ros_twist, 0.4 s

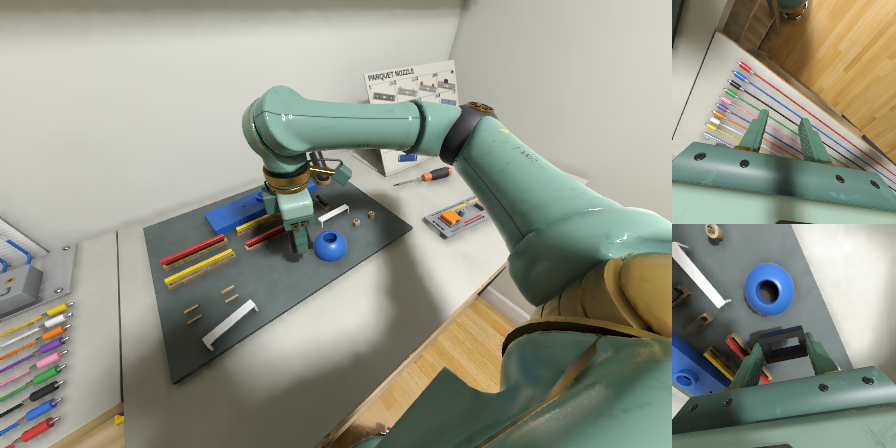R 496 -168 83, 1 0 -100, -95 31 -1, 55. L 459 355 158, 0 0 -100, -39 92 -1, 43. Base. Head -37 44. Camera 213 -49 403, 57 -43 -70, -60 -80 0

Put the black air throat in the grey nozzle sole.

right_twist: {linear: {x: -0.073, y: -0.241, z: 0.032}, angular: {x: 0.00, y: 0.01, z: -0.73}}
right_gripper: {position: 0.045}
left_twist: {linear: {x: 0.000, y: 0.000, z: 0.000}, angular: {x: 0.00, y: 0.00, z: 0.00}}
left_gripper: {position: 0.043}
cmd_vel: {linear: {x: 0.000, y: 0.000}, angular: {z: 0.000}}
head: {pan: 0.00, tilt: 0.00}
